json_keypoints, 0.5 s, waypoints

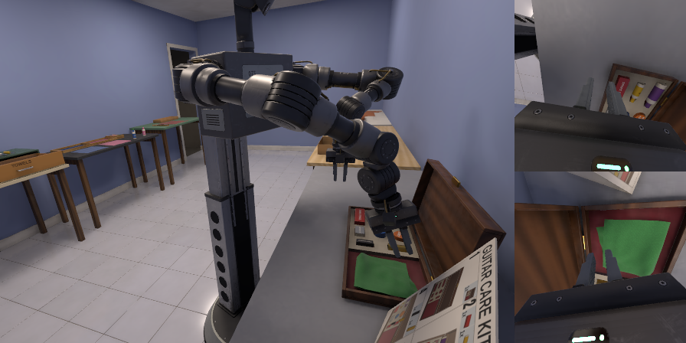R 642 -81 116, 33 10 -94, -78 -54 -33, 19. L 320 226 153, 0 0 -100, 93 38 0, 25. Base. Camera 776 -743 546, -65 69 -32, 74 67 -6
{"right": {"points": [602.2, -92.4, 228.2, 657.3, -70.3, 122.1, 627.0, -91.2, 109.2]}, "left": {"points": [319.6, 226.5, 273.3, 340.9, 234.9, 153.4, 299.1, 217.9, 153.3]}, "base": [0.0, 0.0, 0.000]}

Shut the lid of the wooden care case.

{"right": {"points": [553.4, 4.6, 311.6, 623.3, 49.2, 214.0, 600.5, -36.4, 199.8]}, "left": {"points": [318.8, 227.3, 273.4, 340.2, 235.6, 153.5, 298.5, 218.6, 153.3]}}
